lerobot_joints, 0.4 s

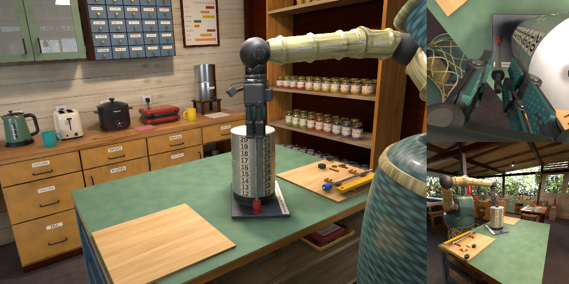R joints 130 23 80 103 -53 -88 29, 594 74 290, 0 1 -100, 74 -67 -1, 24. Torso joints 537. Camera -212 561 529, 88 -38 -27, -41 -91 -6
{"j1.pos": 129.9, "j2.pos": 22.6, "j3.pos": 79.6, "j4.pos": 103.2, "j5.pos": -52.8, "j6.pos": -87.7, "j7.pos": 28.9, "grip.pos": 22, "t1.pos": 536.5}

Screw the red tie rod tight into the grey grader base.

{"j1.pos": 123.0, "j2.pos": 23.1, "j3.pos": 87.7, "j4.pos": 103.1, "j5.pos": -57.6, "j6.pos": -93.4, "j7.pos": -14.3, "grip.pos": 22, "t1.pos": 537.4}
